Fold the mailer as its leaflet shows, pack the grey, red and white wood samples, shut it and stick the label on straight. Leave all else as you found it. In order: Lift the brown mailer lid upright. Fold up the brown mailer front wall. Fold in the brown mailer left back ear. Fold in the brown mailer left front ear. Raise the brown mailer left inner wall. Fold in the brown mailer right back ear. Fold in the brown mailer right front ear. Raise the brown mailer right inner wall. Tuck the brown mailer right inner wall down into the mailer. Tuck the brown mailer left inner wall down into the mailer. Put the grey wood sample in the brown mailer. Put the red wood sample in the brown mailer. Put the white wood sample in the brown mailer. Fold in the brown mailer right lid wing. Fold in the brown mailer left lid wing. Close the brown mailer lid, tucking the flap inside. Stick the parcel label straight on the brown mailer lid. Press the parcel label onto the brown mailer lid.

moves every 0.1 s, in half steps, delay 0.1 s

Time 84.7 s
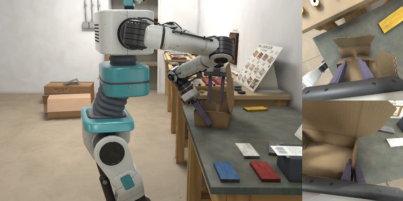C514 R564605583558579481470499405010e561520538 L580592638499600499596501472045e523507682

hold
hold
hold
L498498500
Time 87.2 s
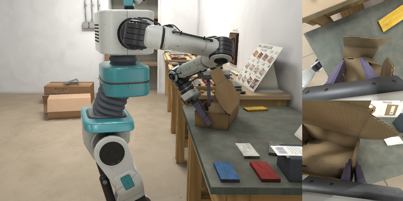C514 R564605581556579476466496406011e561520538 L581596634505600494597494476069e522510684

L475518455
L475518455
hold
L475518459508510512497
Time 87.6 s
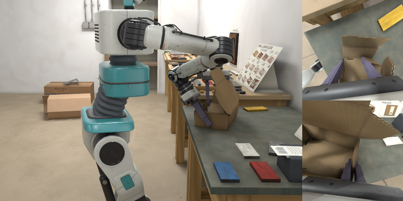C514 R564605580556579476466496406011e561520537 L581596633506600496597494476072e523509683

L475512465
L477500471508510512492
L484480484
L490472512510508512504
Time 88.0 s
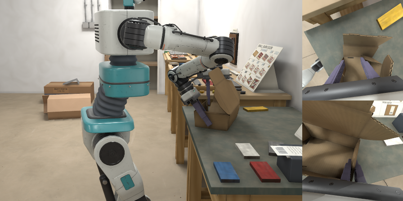C514 R564605582557580479467498406012e561520537 L580593632504600495596495474063e522508684

L499470524
L503474526
L502484514
hold
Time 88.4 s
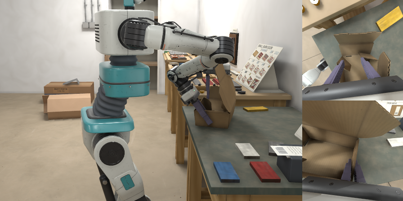C514 R565604584559579483470502405010e561520538 L580588637500600498596499472066e522505684

L502498502504500500500
hold
R498502498496498502500
L500498500
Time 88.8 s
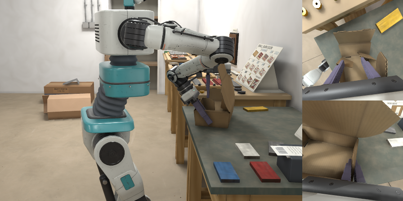C514 R565604584559579483470502404009e561520538 L580588637500600499596500472066e523505683

hold
hold
hold
hold
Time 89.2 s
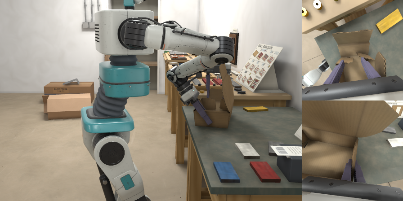C514 R565604584559579483471502404009e561520538 L581588637500600499596500472067e523505683

hold
hold
L504494510500502494500
L510488520500502486540
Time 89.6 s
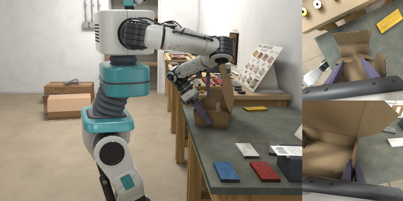C514 R565604584559579483471502404009e561520538 L581588637500600499596500472067e522505684

L518484516498502480540
R502498502 L524486505496502480540
L528492497496500480540e488494516
L526496495496500482528e490492512
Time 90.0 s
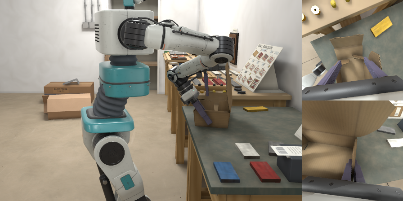C514 R565604584558579482471500404008e561520538 L585585640514599497595486471106e519503689

L516498498496500490500
L508498498
L502498490500498498500
L496498480
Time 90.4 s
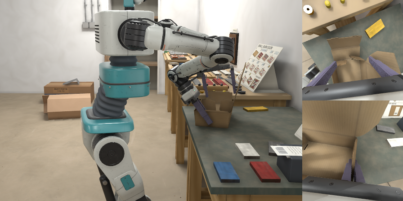C514 R565604584558579481469500405008e561520538 L588584639520598495594480471128e518502690

L489500476500500502500
L486504480502502508468
L480508490504502518500
L476514501507500524460
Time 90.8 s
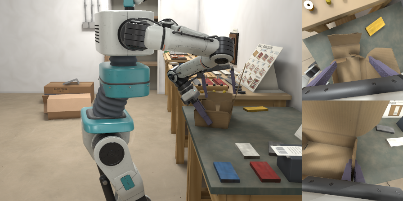C514 R564605584558580481470499405008e561520538 L585585635516599496594483471128e521502686

L474516507507500524460
L476516509504500520460
L486508504502500510463
hold
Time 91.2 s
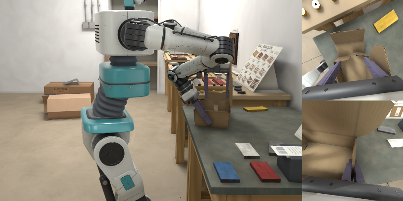C514 R565604584559579482471500404008e561520538 L580588636501600500596499471088e523504683

hold
hold
hold
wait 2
L506502520516500498468
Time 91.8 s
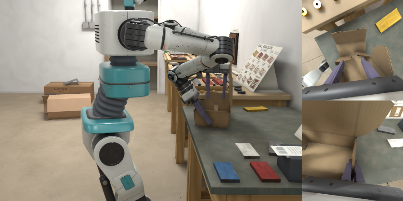C514 R565604584559579482471500404008e561520538 L580587636501600500596499471066e523504683

L513504538530500493500
L515508544534500491500
L513516544532500489500
L509532530522500494500
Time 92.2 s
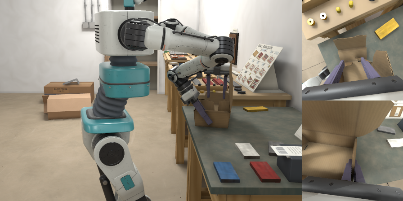C514 R565604584559579482471500404008e561520538 L583590645507597523596500471045e525502678

L504548510508500498500
L498544494498500500500
L494528480492500502500
L491510468484500504500
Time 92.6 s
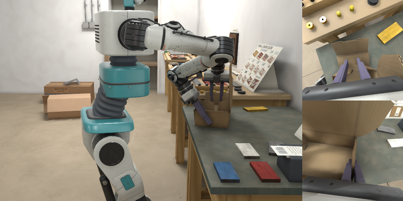C514 R565604584558579482471499404008e561520538 L583597645507597525596500471034e526506676

L489504458476500507500
L487500456474500507503
L487500456476500507522
L487500460480500506500
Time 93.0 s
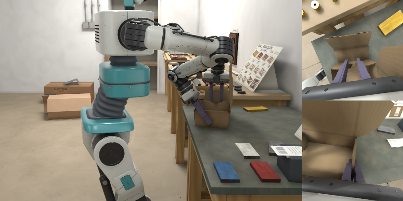C514 R565604584559579482471500404008e561520538 L581598637503600509596500471034e525509678

L489500466486500504540
L493500474492500502528
L494500480498500500523
L496500486
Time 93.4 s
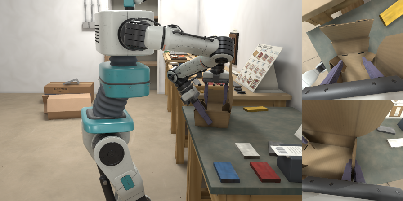C514 R565604584559579482471500404008e561520538 L578598630500600501596500471094e525510678

L498500492
L498500496
L498498498498500500490
L500490504498500500490
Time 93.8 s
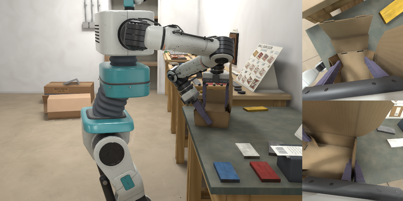C514 R565604584559579482471500404008e561520538 L578598629500600501596500471094e525510678

L504480512500500500490
L509464524
L511454532500500500490
L509460532500500500482
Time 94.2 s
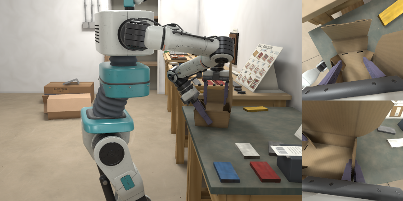C514 R565604584559579482471500404008e561520538 L579591633500600500596500471083e524506681

L507476526
L504490516
L500498506
hold
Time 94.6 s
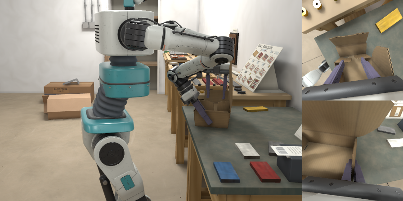C514 R565604584558579482471500404008e561520538 L580588637500600500596500471066e523505683

hold
hold
hold
hold
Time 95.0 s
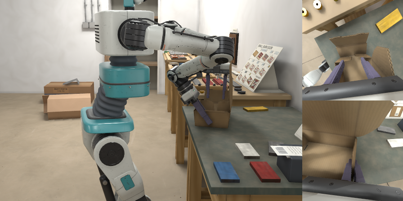C514 R565604584559579482471500404008e561520538 L580588637500600501596500471066e523505683

L502508506506490500500
L504514510512482498500
L504518506510488498500
L502516502
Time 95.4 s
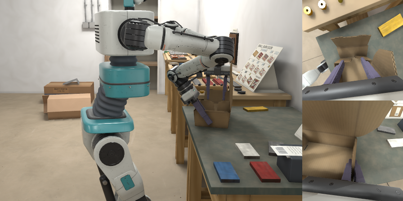C514 R565604584558579482471500404008e561520538 L581591638501600506598500479066e524505680

L498514496500504500500
L496508492500510500500
L496508490500512500500
L496510490500512500494
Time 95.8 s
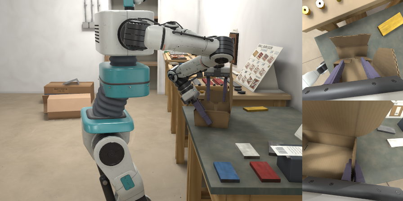C514 R565604584558580482471499404008e561520538 L581592637502600507597500474066e525506680

L496512494
L498512496500502500488
L498514498
L502514498498500498493
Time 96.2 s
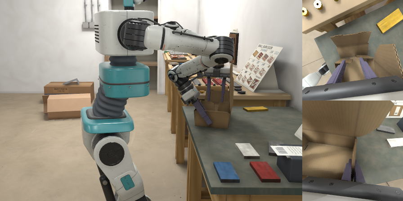C514 R565604584557580481470499405008e561520538 L580592636501600508596502471050e525506679

L502516498
hold
L504516498
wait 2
L504504500498498496500
L506492502498496496517
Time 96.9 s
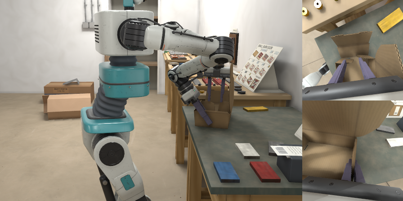C514 R565604584557580481470499405008e561520538 L580592636500600507596502471049e525506679

L508488508498490496500
L506488512500486498500
L504494508500490498500
R500500500500500500510
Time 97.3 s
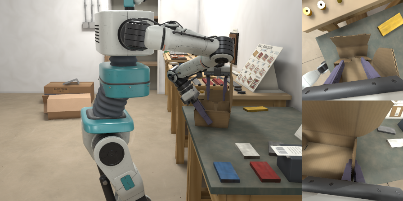C514 R565604584559579482471500404008e561520538 L581590638501600507598501479066e524505680

R500500500500500500505 L502508500500498500500
L500516500500500500500
L498514496500506500500
L498508492500512500500
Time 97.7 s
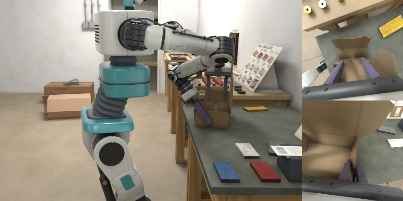C514 R565604584559579482471500404017e561520538 L581592638502600507598500479066e524506680

R500500502500500500497 L496508490500512500500
L496510492500510500494
Le502500498
L498512498500502500488
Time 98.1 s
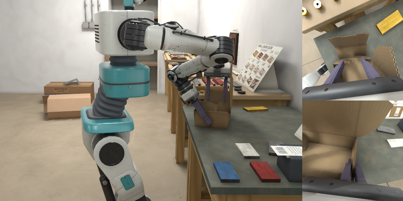C514 R565604584559579482471499404012e561520538 L581592636502600507596500471066e525506679

L498514498
L498514498498500500491
L496514500
L494516502
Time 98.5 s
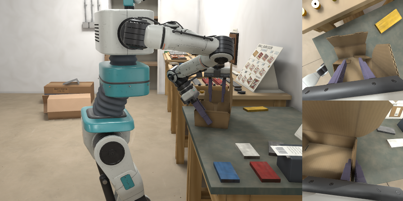C514 R565604584559579482471500404012e561520538 L581592636503600506596499471049e525506679

hold
hold
L494514502500514502500
L494514500500530500500
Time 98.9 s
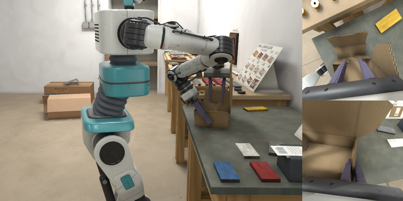C514 R564604584559579482471500404012e561520538 L581592636504600506595498468047e525506680

L494516500498536496500
L492518502498532496495
L492518504498520498500
L492518504500508500489
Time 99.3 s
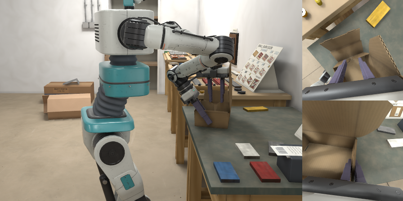C514 R564604584559579482471500404012e561520538 L581592635509600503586494449045e523506683

L492518504
L494516502
hold
hold
L494518502496500498500
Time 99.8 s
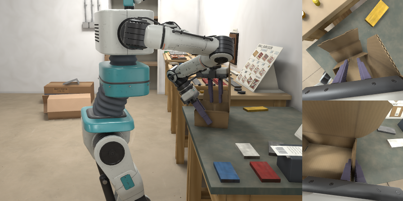C514 R564604584559579482471500404012e561520538 L581593635510599503585493448035e523506684

L494518502492500492497
L494520502492500488500
L496520500490500486493
L496522500490500486500
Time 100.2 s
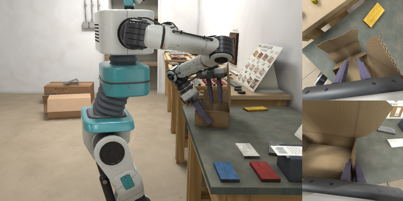C514 R564604584559579482471500404012e561520538 L582593635520598496583481448034e518507690

L494522500490500488500
R502502500 L498522500494500496500
R502502500500500500494 L500520500500500502500
R502502500500500500494 L500520500502500504500
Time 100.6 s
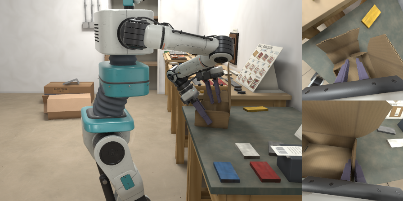C514 R564604584559579483471500404012e561520538 L581594635524597493582476449028e516507693

R502500500500500500494
hold
R502500500
hold
hold
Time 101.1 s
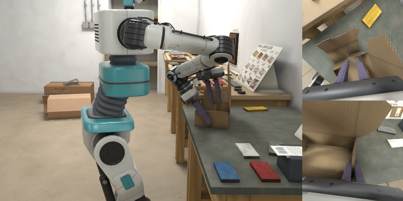C514 R564604584559579483472500404008e561520538 L581594635524597493583476449027e517507692

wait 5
R504500502
hold
hold
Re500502500 L498480496500500500473e498482502
L498446490498502502500e496466504
L497444476496504502500
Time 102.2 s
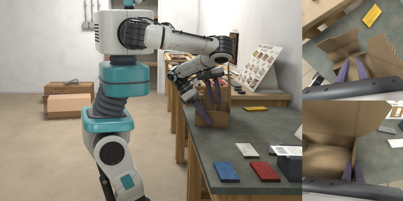C514 R565604584559579483472500404008e561520538 L581588634523597493583477449028e516504692

L491470458494508506500
L486492428492512510500
L484498406490516514500
L482498394488518516500
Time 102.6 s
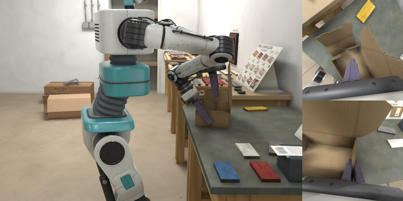C514 R565604584559579482471500404008e561519538 L578584619515598486579479443000e521504686

L480498392488518518500
R500500500 L480498392488520516500
L482498394488518516500
R500500500500500500500 L482502404488516514500
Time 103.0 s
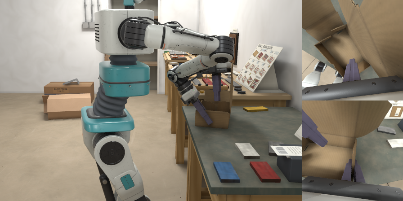C514 R565604584559579482471500404008e561519538 L574584596499597476573485434000e528508671

L484506418490514512500
L489522446494508508500
L493534468498504502500
L498538488
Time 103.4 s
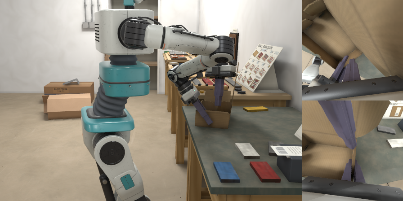C514 R565604584558579482471500404008e561519538 L571587584491596472570486430000e531513660

R500500500500500500511 L500534498
L500522502
R500498500498500500500 L500522502
R498496494490500504500
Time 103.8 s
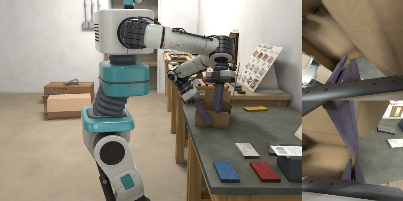C514 R565604584559579482471499404011e561519538 L571590583492596472569485429000e531514660

R498496490480500506500
R498500490484500504500 L502524504
R498502490 L502528504
R500504492 L502538504
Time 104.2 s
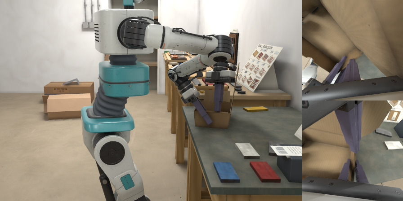C514 R564604583557578475472490405020e561519541 L571590583491595471569485429000e531515660

R500506496 L502546506
R502508498 L502552508
R502508498 L502554508
R502508502 L502556508
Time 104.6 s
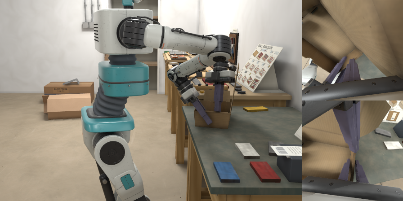C514 R564604583557578475471490405020e561519541 L571591583492595470569484429000e531515660

R504506504
hold
hold
hold
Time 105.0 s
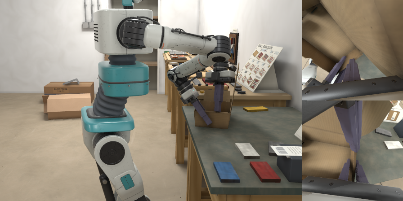C514 R564604584557578474471490405019e560520542 L571591583491595470569484429000e531515660

hold
R506502500
R508504500
hold
hold
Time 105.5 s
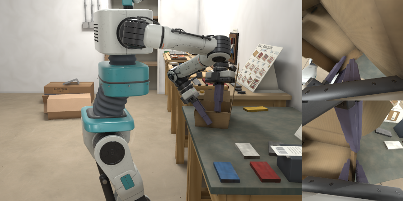C514 R565604584557578474471490405019e560520542 L571591583491595470569484429000e531515660

hold
R506500502512500498481 L502544506
R506500504520500496500 L500532504
R504500502514500498500 L500524502
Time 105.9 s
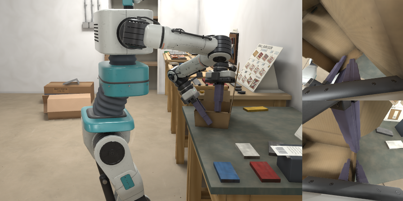C514 R565604584558579480471497404016e561519539 L571591583491595470569484429000e531515660

R502500502506500500500 L500518502
L500516502
L500512502
L500488508502498500500
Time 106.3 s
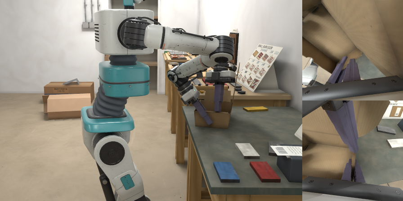C514 R565604584559579482471500404008e561519538 L571591583491595471569485429000e531515660

L500464518504494500540
L503460548510484500540e499456526
L502476580518476500540
L504490596522470500540
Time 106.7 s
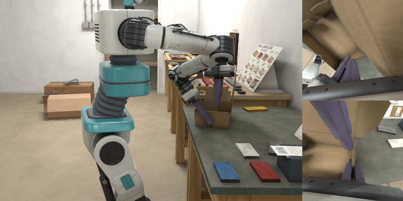C514 R565604584558579482471500404008e561519538 L571584593494597478576490436014e530507667

L504496598522468502540
L508498598522468500540
L516500600522470498530
L524504601522470498500
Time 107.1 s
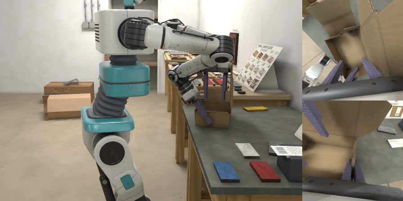C514 R565604584558579482471500404008e561519538 L574583617499600495591499458084e527502675

L528508601522470498500
L530510595520472496500
L528514583518476496500
L517526552510484496500
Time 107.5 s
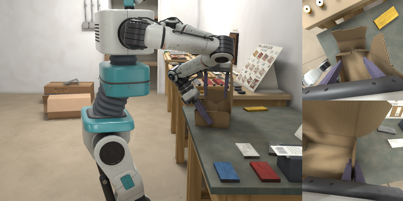C514 R565604584558579482471500404008e561519538 L580585635502600508597500475084e525500679

L506536522504492498500
L502534506502498500500
L500526500502502500493
L500518496500506500500
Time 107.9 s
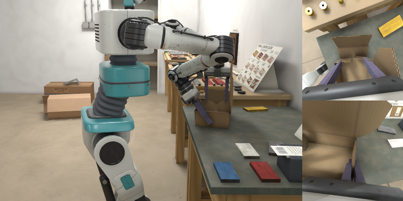C514 R565604584559579482471500404008e561519538 L581592638502599510597500477084e525504678

L498516494500512500486
L498518492500514500500
R500502500 L496520492500514502492
R502506500 L496520494500510502500
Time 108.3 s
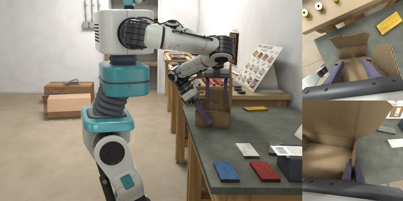C514 R565604584559579482471500404008e561519538 L581593637504599510595500470063e525504678

R504510498 L498518496
R506516498
R506520498 L498518498
R508524498
